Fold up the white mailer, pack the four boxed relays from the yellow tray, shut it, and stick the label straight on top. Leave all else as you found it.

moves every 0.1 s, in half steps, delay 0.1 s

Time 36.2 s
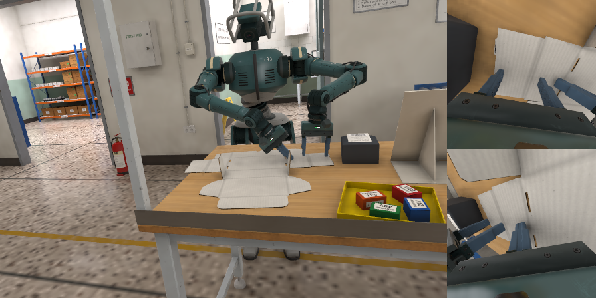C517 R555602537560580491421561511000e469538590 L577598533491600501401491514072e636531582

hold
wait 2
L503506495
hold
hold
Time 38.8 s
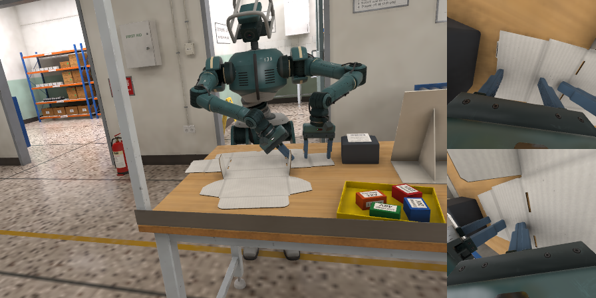C517 R555602536560579491421561511000e470538590 L579600531492600501401492514073e635532582

L496488497
hold
hold
hold
L517470495500500500500
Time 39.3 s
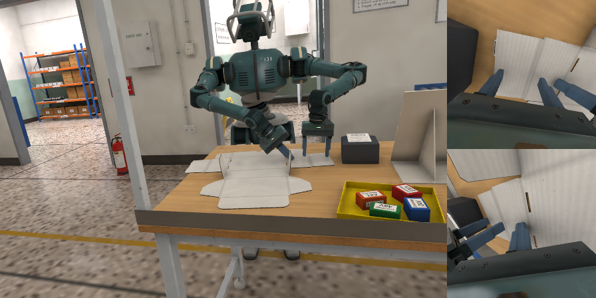C517 R555602536560579491421561511000e470538590 L577598532491600501401491514072e636532582

L532444492
L524456492
L509488498
hold
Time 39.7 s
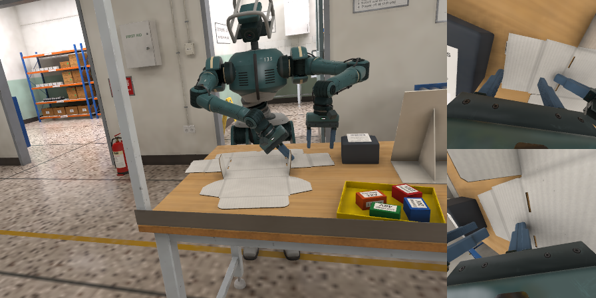C517 R555602536560579491421561511000e470538590 L582590531491600501402491514072e639528584

hold
R504526499 L503538496
L503570495
R505526497 L501566496
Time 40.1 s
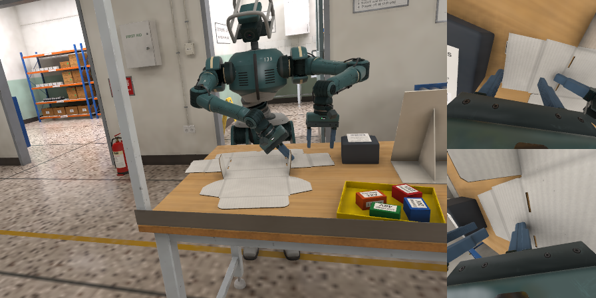C517 R555602536560579491421561511000e470538590 L582592531491600501401491514072e639529584

L501540496
L500518498
hold
hold
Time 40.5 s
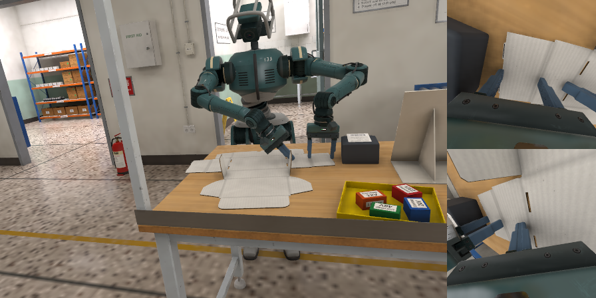C517 R556602536560579491421561511000e471538590 L582600531491600501401491514072e637533584

L488508500
L477506502
L475506501
L484504501
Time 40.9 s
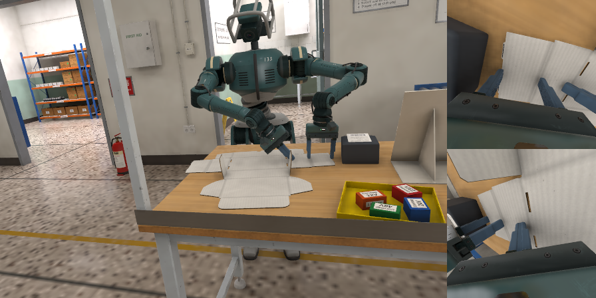C517 R556602536560579491421561511000e471538590 L581600531492600501401492514073e636533583

L492496500
L494488501
L496488497
hold
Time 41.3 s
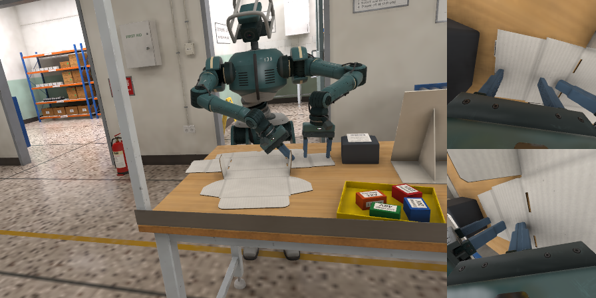C517 R556602536560579491421561511000e471538590 L578599531491600501401491514072e636532582

hold
hold
L517470495
L532444492
